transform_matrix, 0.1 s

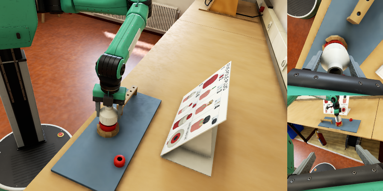R 371 -232 366, 27 80 -54, 94 -34 -4, 110. L 608 299 97, 0 0 -100, 53 85 0, 68. Camera 1153 49 652, -65 47 -60, 50 86 13
right matrix: 0.210 0.940 0.268 0.371 0.494 -0.339 0.801 -0.232 0.843 -0.036 -0.536 0.366; gripper: 0.110
left matrix: -0.847 0.531 -0.003 0.608 0.531 0.847 -0.001 0.299 0.002 -0.002 -1.000 0.097; gripper: 0.068

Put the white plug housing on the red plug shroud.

right matrix: 0.211 0.940 0.269 0.371 0.494 -0.340 0.800 -0.232 0.843 -0.036 -0.536 0.366
left matrix: -0.847 0.531 -0.004 0.608 0.531 0.847 -0.001 0.299 0.003 -0.003 -1.000 0.097; gripper: 0.078
